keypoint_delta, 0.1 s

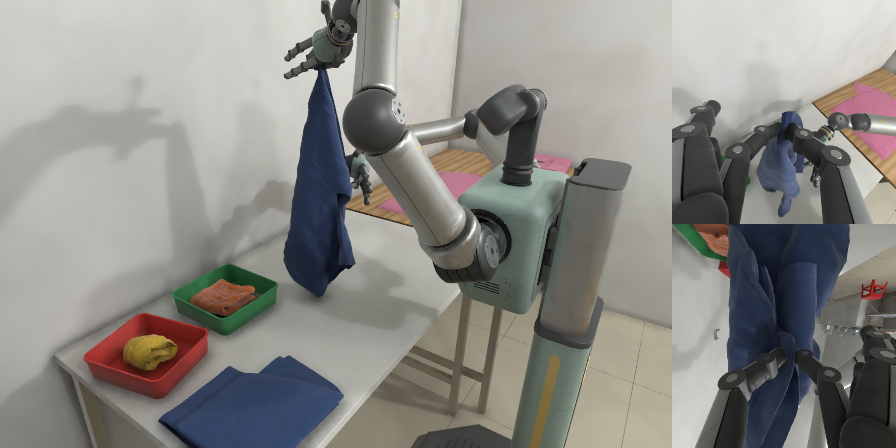R 11 451 1268, -43 30 -85, 90 22 -38, 0, tips 0 -6 144, 23 88 140, 0 7 148, -23 90 140. L -38 112 1206, -29 50 81, 94 1 33, 0, tips 0 10 146, 23 -78 145, 0 -8 148, -23 -86 142. Base. Camera 764, 0 41 91, 100 0 0

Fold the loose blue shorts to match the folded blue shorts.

R500500499t500523486i500493504m500460472r500498501 L500499500t500472484i500499500m500541471r500497499 B500500500
